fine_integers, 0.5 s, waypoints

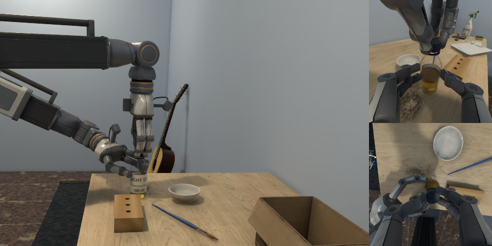R 629 52 127, 0 0 -100, 21 -98 0, 16, tips 0 -15 144, 12 18 146, -12 19 146. L 621 59 67, 58 -77 -26, -80 -60 1, 34, tips 0 25 145, 12 -26 146, -12 -25 147. Camera 562 -820 350, 20 97 -17, 98 -19 6
62919,5210,12740,31211,3257,10,1636,0,-1489,14393,1151,1784,14564,-1152,1928,14590,62075,5912,6676,19114,-9464,14628,3382,0,2518,14481,1152,-2606,14584,-1152,-2540,14654

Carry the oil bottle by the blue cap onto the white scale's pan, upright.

62923,5217,12767,31103,4403,7,187,0,552,13442,1151,239,14017,-1152,71,13941,62024,5997,6703,19161,-9404,14649,3641,0,2717,14489,1151,-2839,14592,-1152,-2772,14660
